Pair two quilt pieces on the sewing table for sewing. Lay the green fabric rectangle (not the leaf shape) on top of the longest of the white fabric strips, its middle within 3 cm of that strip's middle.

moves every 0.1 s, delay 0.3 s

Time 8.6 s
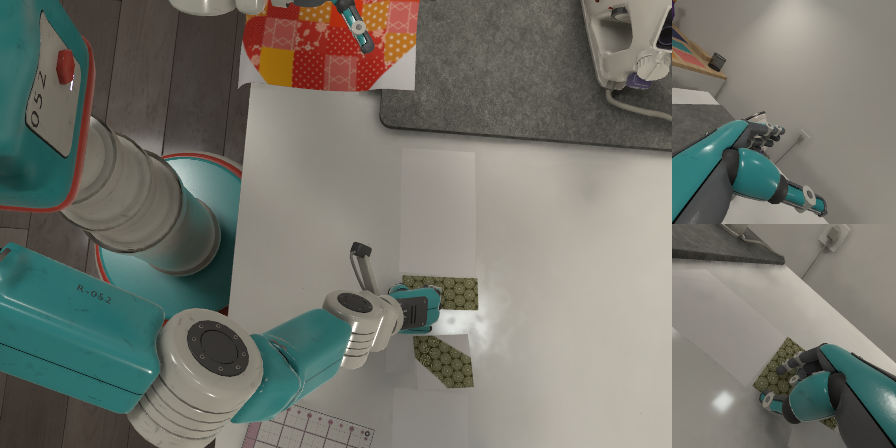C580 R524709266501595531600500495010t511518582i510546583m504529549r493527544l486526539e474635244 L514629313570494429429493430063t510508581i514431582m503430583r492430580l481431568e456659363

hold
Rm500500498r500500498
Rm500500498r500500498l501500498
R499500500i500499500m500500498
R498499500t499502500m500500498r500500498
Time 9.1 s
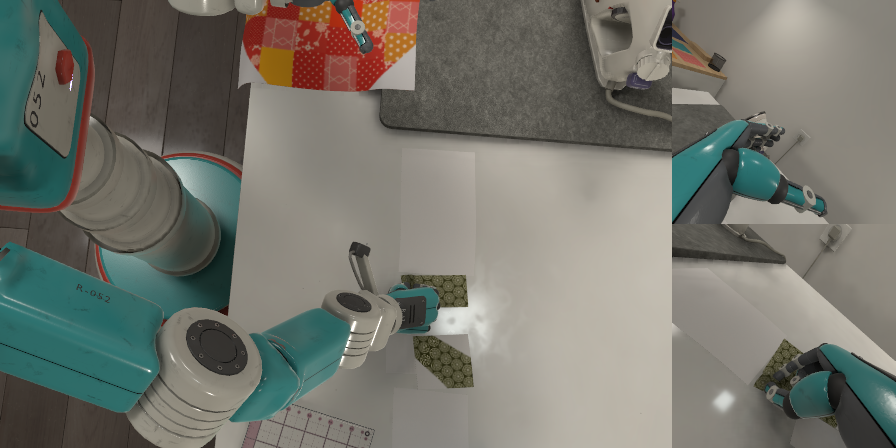C580 R524710266500595531600501496000t512525580i511536581m504529547r494527542l486526538e474636244 L514629313570494429429493430063t510508581i514431582m503430583r492430580l481431568e456659363

Ri500498500m500500498l500500499
R498499500t499503499m500500498
Rr500501499
R498497500500500499500i500497499l500501499
R499494500500500497500
R500489500500500493500t499502500i500498500
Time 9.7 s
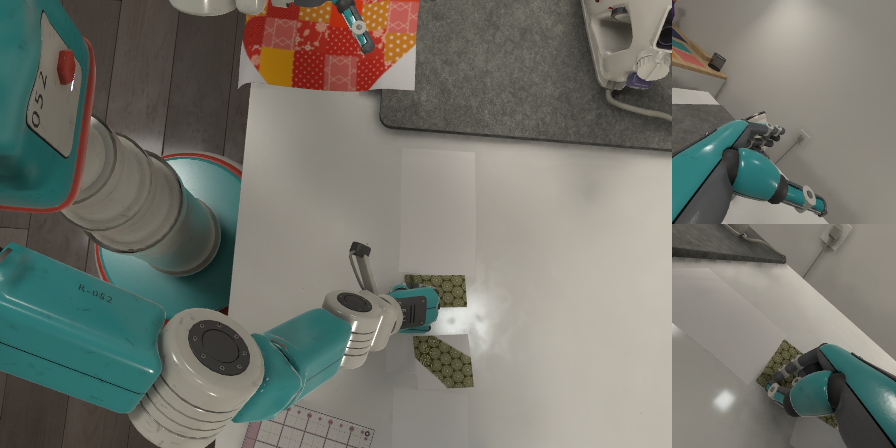C580 R524710266500595531600501496000t511526581i511536581m504529544r494527539l486526536e474635244 L515629313570494429429493430063t510508581i514431582m503430583r492430580l481431568e456659363

R501483500500500489500t499501500i500499500
R502479500499500486500m500500501l500500501e499490490
R505476501499500483500t499502500r500500501e498492491
R508475502499499481500t500502500e494499490
R511475502499500481500e492504491
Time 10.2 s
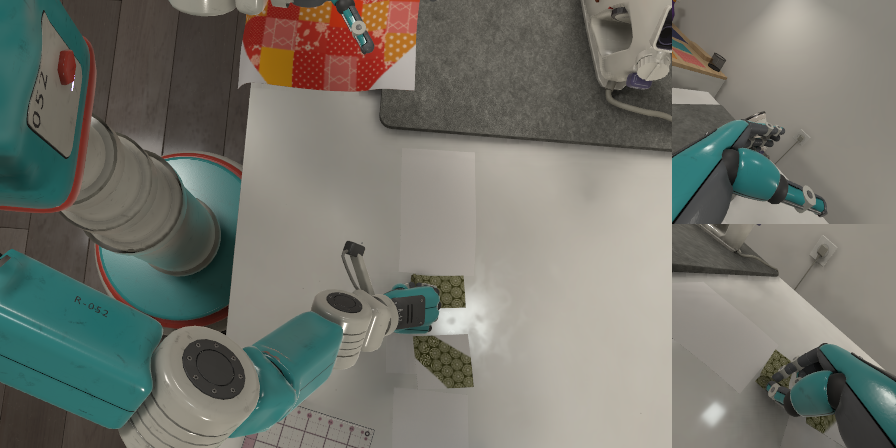C580 R525704266514594530599487496000t511526581i511536582m504529544r494527539l486527535e474632239 L514629313570494429429493430063t510508581i514431582m503430583r492430580l481431568e456659363

R512478501499500482500t500502499i500498499
R513482501500500484500
R510488501500500488500
R504494501500500494500
hold
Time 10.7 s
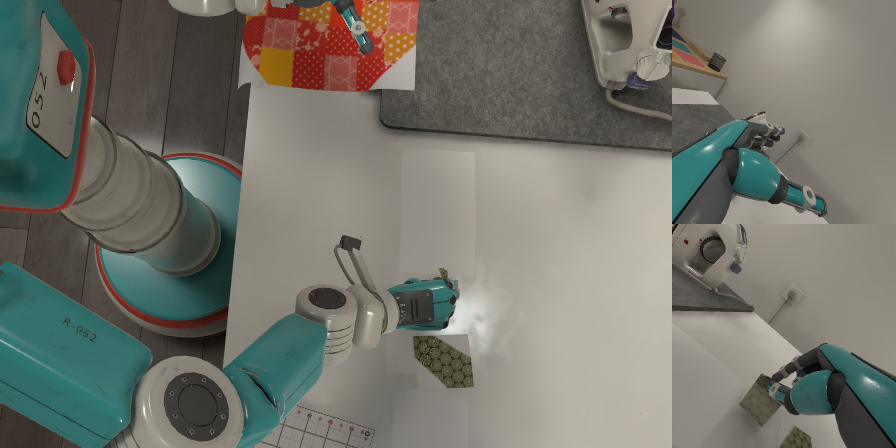C580 R532692266543586529590456497000t510526581i511536582m504529544r494527540l486527536e471632235 L514629313570494429429493430063t510508581i514431582m503430583r492430580l481431568e456659363

hold
hold
hold
hold
hold
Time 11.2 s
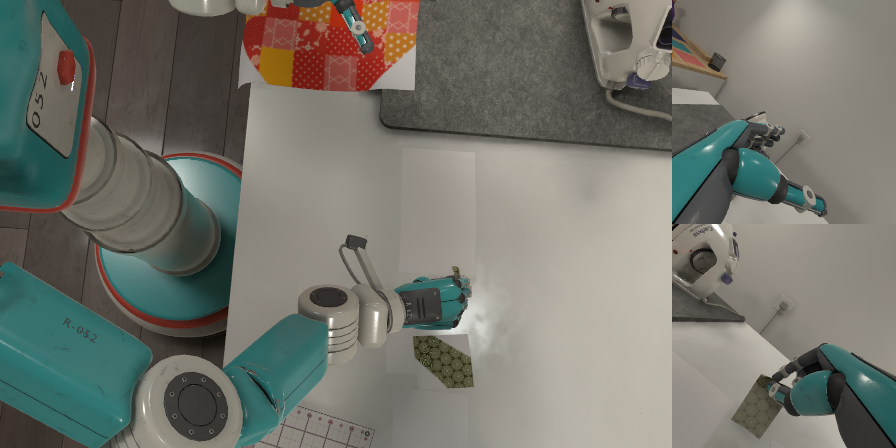C580 R533691266547583529587452497000t510526581i511536582m504529544r494527540l486527536e471633236 L514629313570494429429493430063t510508581i514431582m503430583r492430580l481431568e456659363

R504497508
R509495516
R511495526
R511497532
R508500536e508510526
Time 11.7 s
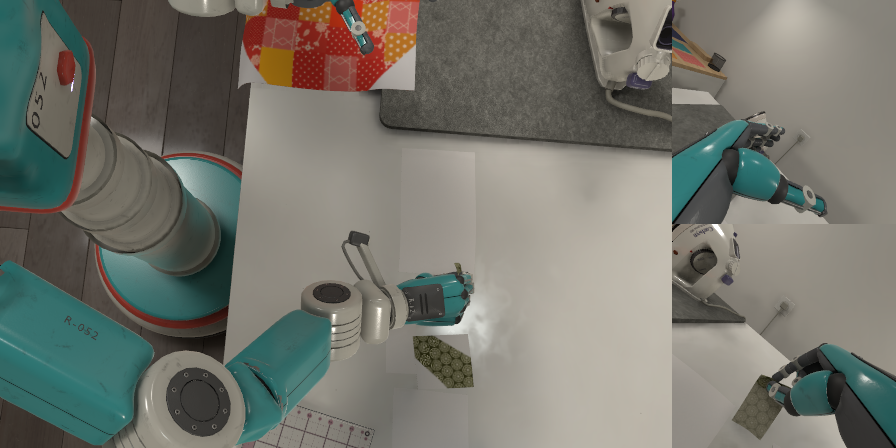C580 R535690269547583529587452497000t510526581i511536582m504529544r494527540l486527536e472633238 L514629313570494429429493430063t510508581i514431582m503430583r492430580l481431568e456659363

R503504536
R494511530
R485516524
R479517515
R476517507e490516501
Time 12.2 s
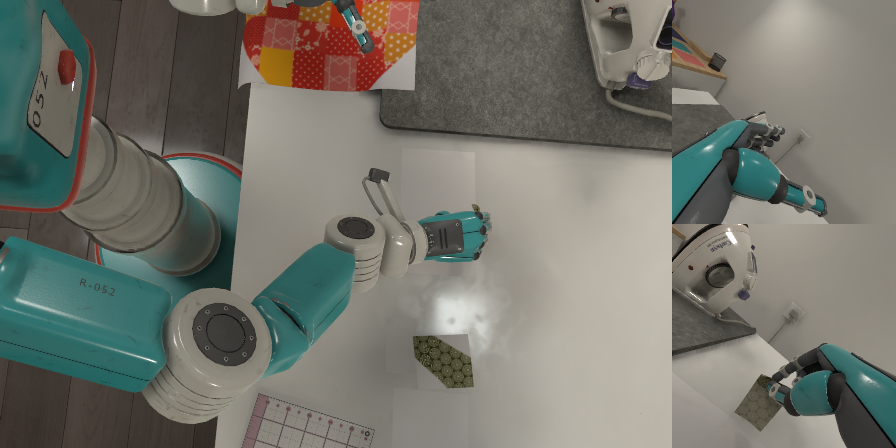C580 R539692287547583529588452497000t510526581i511536582m504529544r494527540l486527536e476638250 L515629313570494429429493430063t510508581i514431582m503430583r492430580l481431568e456659363

R478518502
R481518500
R486517500
R489516500
R492513500
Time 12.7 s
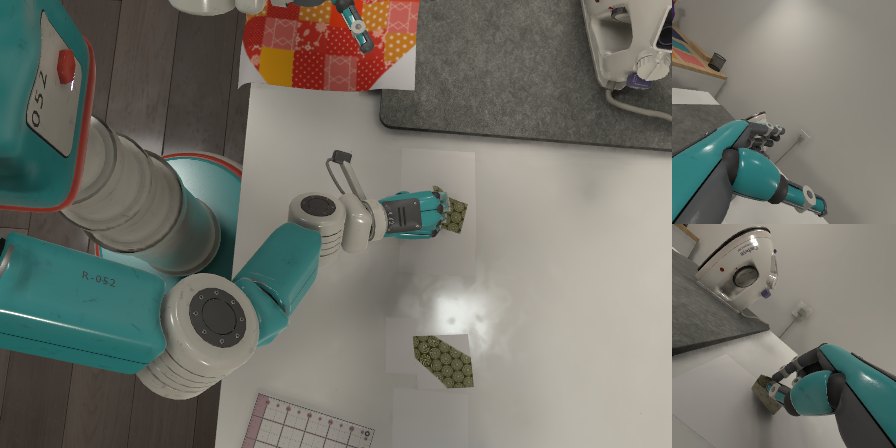C580 R528702291547583529587452497000t510526581i511536582m504529544r494527540l486527536e471646252 L514629313570494429429493430063t510508581i514431582m503430583r492430580l481431568e456659363

R495509500
R498503500t500499500i500501500m500500501r500500501l500499501
R499498500t500493501i500506501m500501502r500499502l500499502
R500493500t500489501i499510501m500500503r500499503l500500502
R500490499i499509501m500501502r500499503l500499503
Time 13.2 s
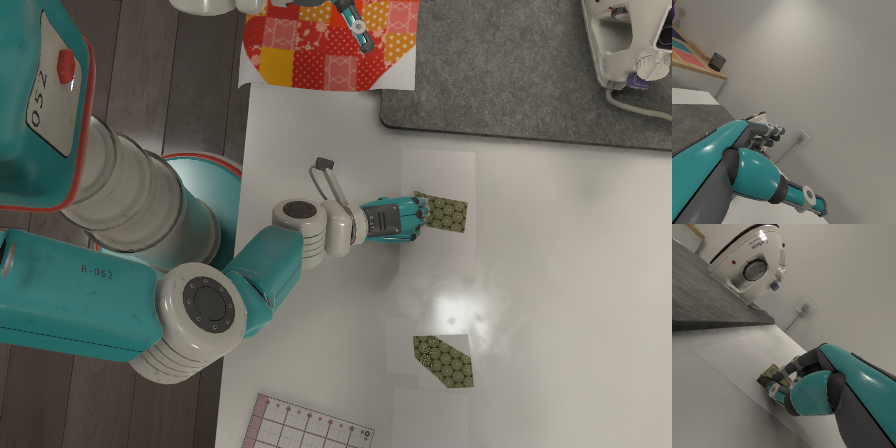C580 R525708291547583529587452497000t510526581i511536581m504529545r494527540l486527536e469650254 L514629313570494429429493430063t510508581i514431582m503430583r492430580l481431568e456659363

R501489499m500500501
R502488500m500500501
R506492500
R508497499
R505504499m500500501
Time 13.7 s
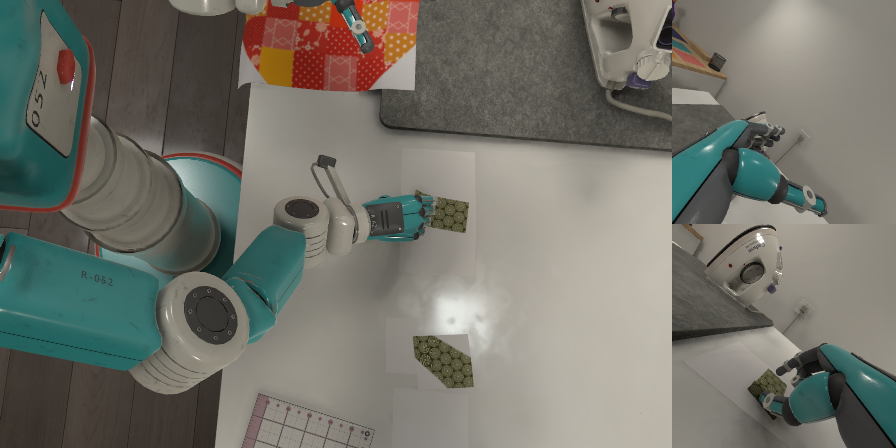C580 R526704291547583529587452496012t510516582i510546583m504529548r494526544l486525540e470647252 L515629313570494429429493430063t510508581i514431582m503430583r492430580l481431568e456659363

R500509500
R497509500
R496508500
hold
hold
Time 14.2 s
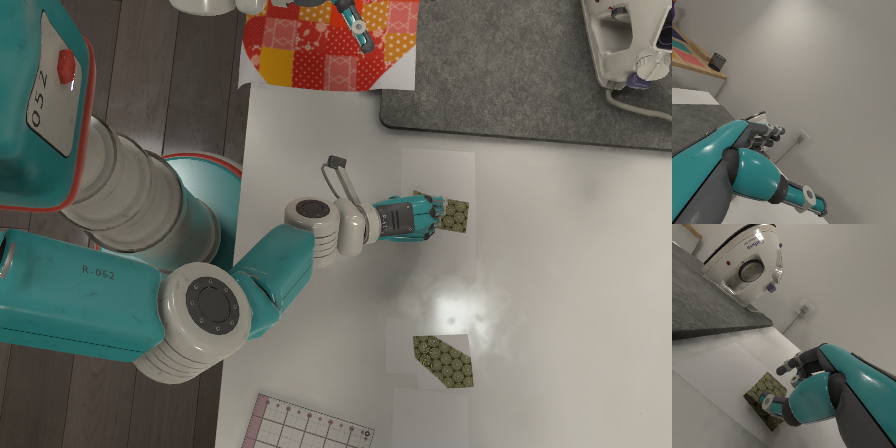C580 R528706291547583529587452497013t510515582i510547583m504529549r494526544l486525540e470649255 L515629313570494429429493430063t510508581i514431582m503430583r492430580l481431568e456659363

hold
hold
Rt499499501
R499499499
hold
Rt499498500
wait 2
R499494499503499500500t499495500i500502500
R498487498506497501500t499491500i500506500
R496479495511495503500t500493500
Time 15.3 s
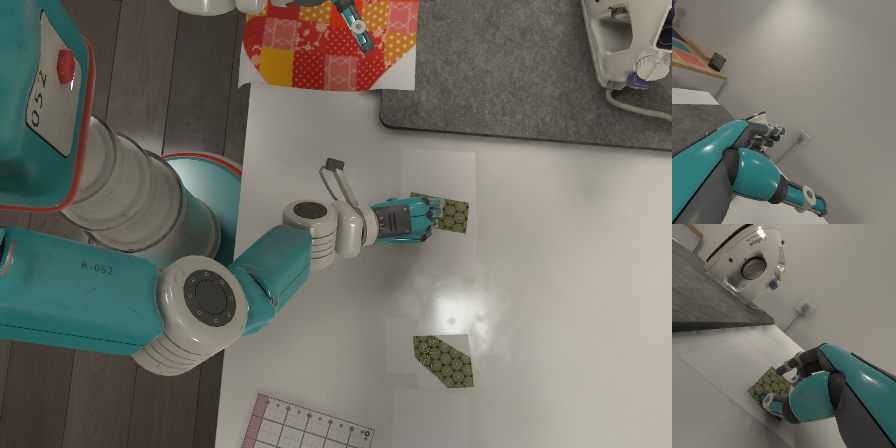C580 R528707291547583529588452497012t510516582i510547583m504529549r494526544l486525540e469650256 L515629313570494429429493430063t510508581i514431582m503430583r492430580l481431568e456659363

R494473492514493504500i500505500
R492472489516492503500t500496500i500505500
R489474486516492503500t500496500i500505500
R486478483516492504500t500494500i500507500
R485481482516492504500t500495500
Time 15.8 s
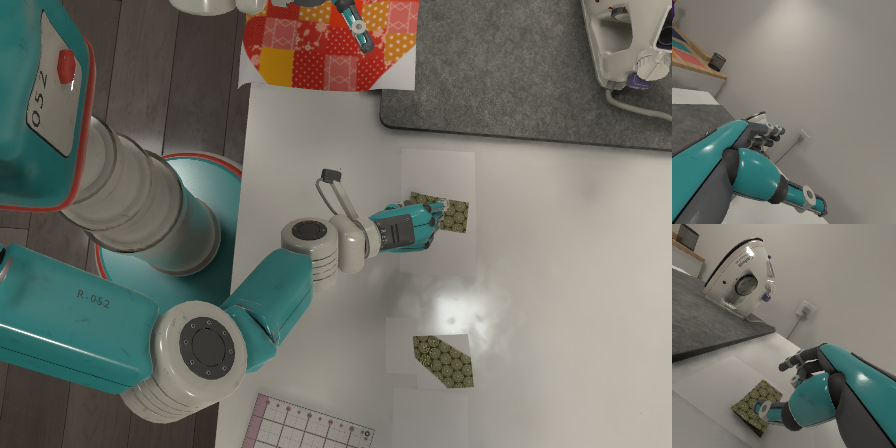C580 R526697288540578549590456496024t510507582i510554583m504529549r494526544l486525540e469643243 L515629313570494429429493430063t510508581i514431582m503430583r492430580l481431568e456659363

R486485483514493503500t500494500i500505500
R488490486511495503500
R492494493506497502500
hold
hold
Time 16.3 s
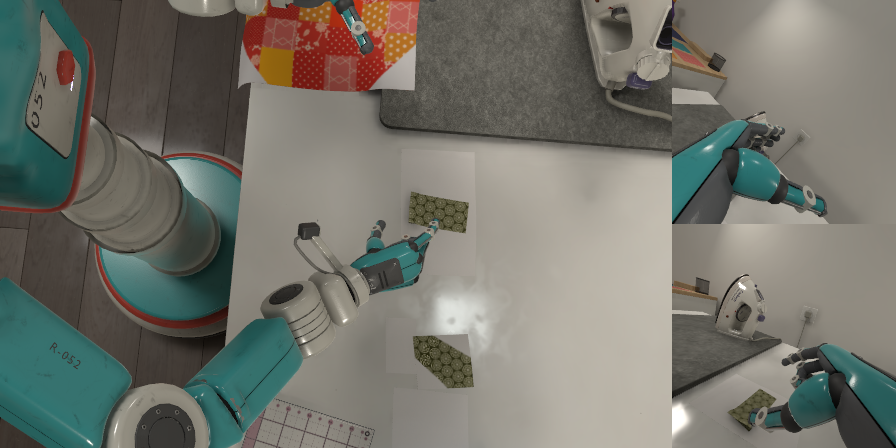C580 R520688280528564572593463497037t510499582i510562583m504529549r494526544l486525540e463639230 L514629313570494429429493430063t510508581i514431582m503430583r492430580l481431568e456659363

hold
hold
hold
R499499502
hold
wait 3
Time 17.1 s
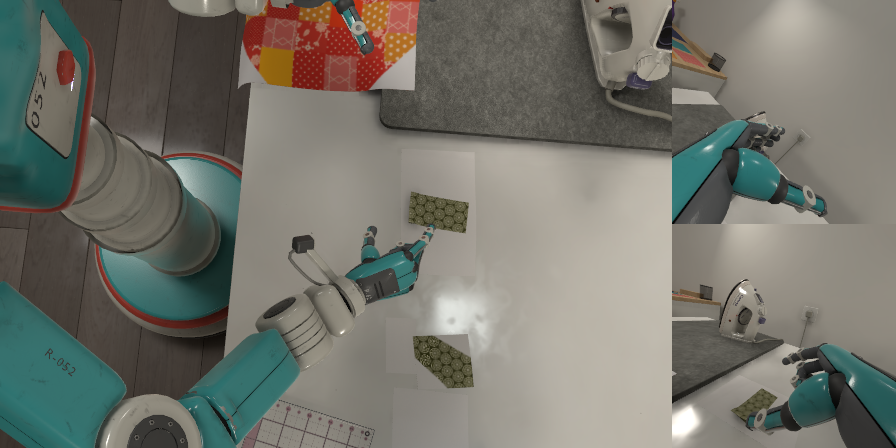C580 R519688280527563573593464497038t509498582i510563583m504529549r494526544l486525540e462639230 L514629313570494429429493430063t510508581i514431582m503430583r492430580l481431568e456659363

hold
hold
hold
hold
hold
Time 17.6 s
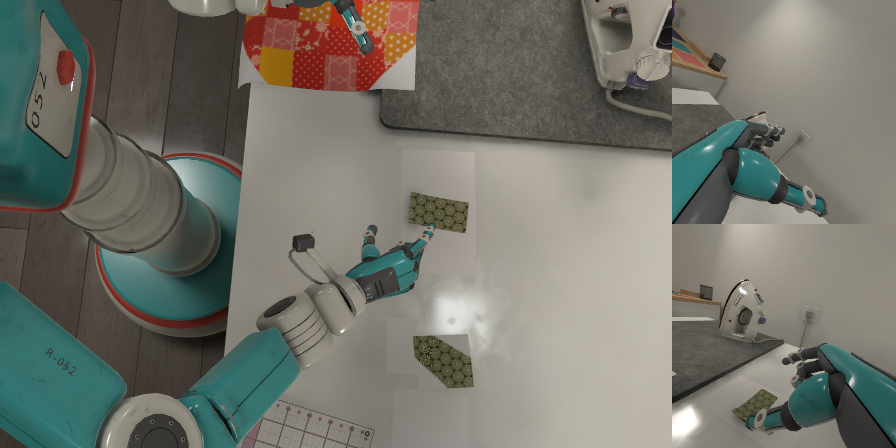C580 R519688280527563573593464497038t509498582i510563583m504529549r494526544l486525540e462639230 L514629313570494429429493430063t510508581i514431582m503430583r492430580l481431568e456659363

hold
hold
hold
hold
hold
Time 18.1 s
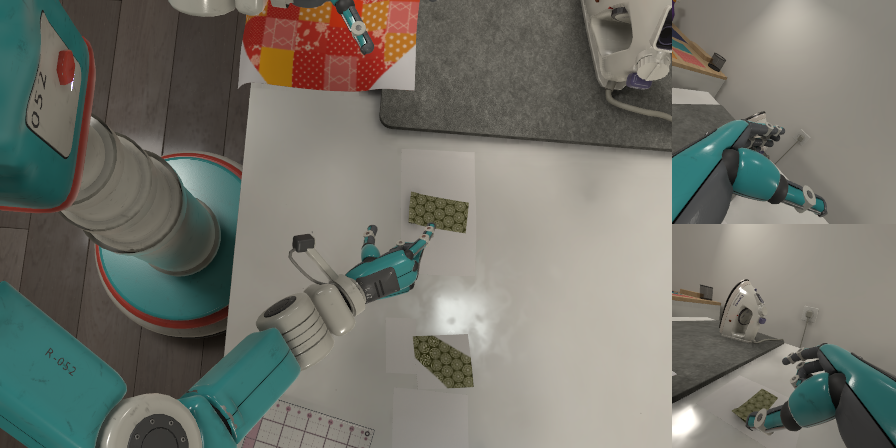C580 R519688280527563573593464497038t509498582i510563583m504529549r494526544l486525540e462639230 L514629313570494429429493430063t510508581i514431582m503430583r492430580l481431568e456659363

done
